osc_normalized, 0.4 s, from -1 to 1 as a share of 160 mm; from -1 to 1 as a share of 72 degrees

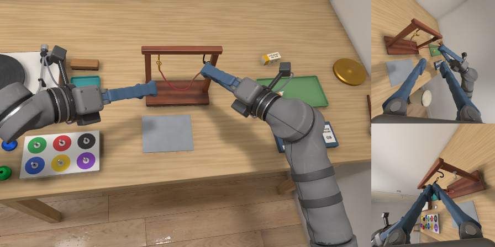R 694 -130 214, 57 76 -31, 26 -53 -81, 0. L 579 3 241, 64 -66 -39, -21 -64 74, 40. Camera 254 -109 750, 47 1 -88, 20 -97 10

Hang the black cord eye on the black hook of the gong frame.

[0.050, 0.032, -0.023, 0.000, 0.000, 0.000, 0.95, 0.000, 0.000, 0.000, 0.000, 0.000, 0.000, 0.35]
